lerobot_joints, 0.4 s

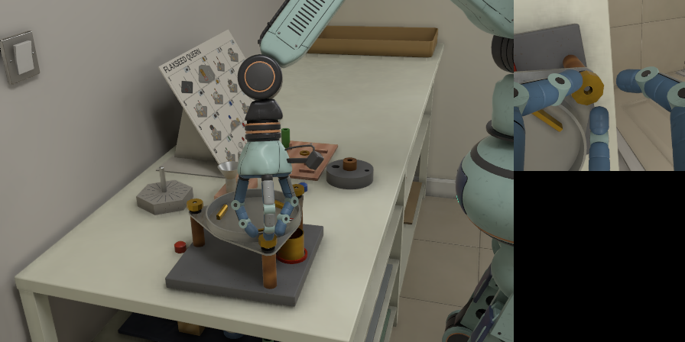R joints -39 41 92 27 39 -38, 395 429 142, -12 33 -94, 57 79 21, 33, tips 0 -25 147, 22 12 146, -21 12 146. Torso joints 318. Base. Camera 87 1248 647, 33 -85 -41, -94 -34 -5
{"j1.pos": -38.9, "j2.pos": 41.5, "j3.pos": 92.4, "j4.pos": 27.0, "j5.pos": 39.1, "j6.pos": -37.8, "grip.pos": 23, "thumb_x.pos": 0.0, "thumb_y.pos": -24.8, "thumb_z.pos": 146.5, "index_x.pos": 21.5, "index_y.pos": 12.5, "index_z.pos": 146.0, "middle_x.pos": -21.2, "middle_y.pos": 12.1, "middle_z.pos": 146.5, "t1.pos": 318.2, "forward.pos": 0.0, "left.pos": 0.0, "turn_left.pos": 0.0}

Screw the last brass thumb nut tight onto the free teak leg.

{"j1.pos": -44.2, "j2.pos": 42.9, "j3.pos": 87.5, "j4.pos": 4.6, "j5.pos": 43.7, "j6.pos": -23.3, "grip.pos": 23, "thumb_x.pos": 0.0, "thumb_y.pos": -24.4, "thumb_z.pos": 146.5, "index_x.pos": 21.8, "index_y.pos": 12.6, "index_z.pos": 146.4, "middle_x.pos": -21.4, "middle_y.pos": 12.8, "middle_z.pos": 146.8, "t1.pos": 318.2, "forward.pos": 0.0, "left.pos": -0.1, "turn_left.pos": 0.0}
